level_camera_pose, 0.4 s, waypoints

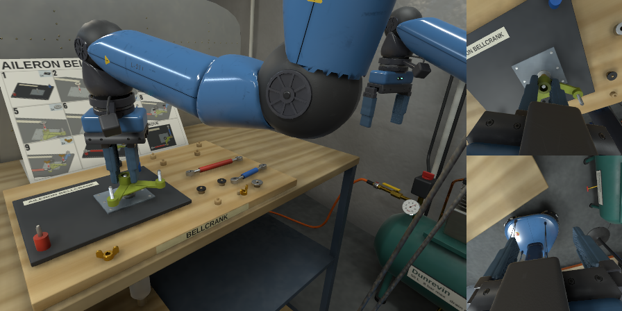R 386 177 706, 0 100 0, 94 0 35, 94. L -198 230 474, -2 100 10, 99 1 12, 23. Camera 308, 1 37 93, 100 -2 0
R597544427500600500594500535094 L451558369498600510599501512023

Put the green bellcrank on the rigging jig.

R596544427500600500594500535094 L450558369499600505593499538000
